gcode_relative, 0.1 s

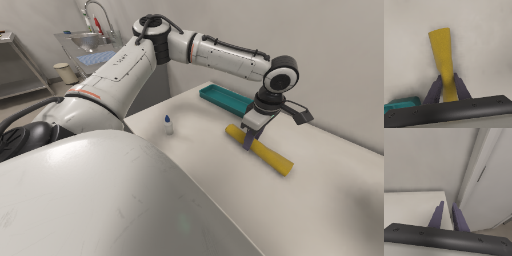R 537 -234 159, 84 -21 -50, -25 -97 0, 26. L 483 141 19, 12 -1 -99, -99 4 -12, 36. Base. Camera 124 61 387, 48 53 -70, 75 -67 0

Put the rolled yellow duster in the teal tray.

T2 G91 G1 X0.0 Y0.0 Z0.0 A0.0 B0.0 C0.0 S17.6
